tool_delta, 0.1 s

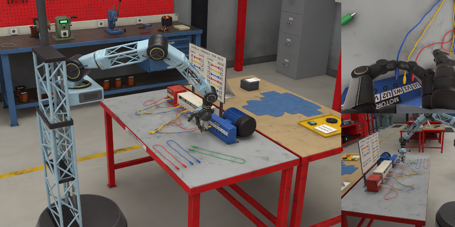R 191 1151 2579, -18 94 27, -40 -33 86, 0, tips 0 -13 157, 30 97 176, 0 7 160, -30 96 176. Camera 1222, 0 38 93, 100 0 0

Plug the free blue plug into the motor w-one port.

R466494515499502493500t500507496i500500500m500488492r500500500
